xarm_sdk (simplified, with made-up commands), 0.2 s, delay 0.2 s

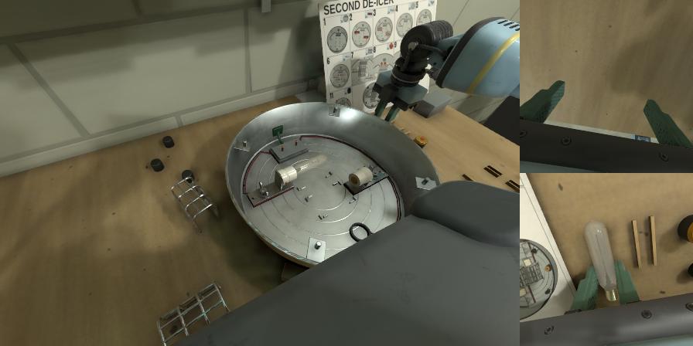R 495 -569 21, 1 0 -100, -100 0 -1, 24. L 342 412 149, 0 -1 -100, 0 -100 1, 110. Base. Head -26 52. Camera 193 -33 413, 56 -27 -78, -43 -90 0
right.set_servo_cartesian([495.1, -569.3, 20.8, -179.3, 0.1, -90.0])
right.set_gripper_position(185)
left.set_servo_cartesian([342.2, 411.8, 149.0, 179.4, 0.0, 0.1])
left.set_gripper_position(850)
base.move(0.0, 0.0, 0.0)
head.move(-25.7, 51.7)

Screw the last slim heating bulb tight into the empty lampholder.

right.set_servo_cartesian([494.8, -569.8, 52.5, -179.4, 0.1, -90.0])
right.set_gripper_position(148)
base.move(-0.1, -0.1, 0.0)
head.move(-25.6, 51.7)
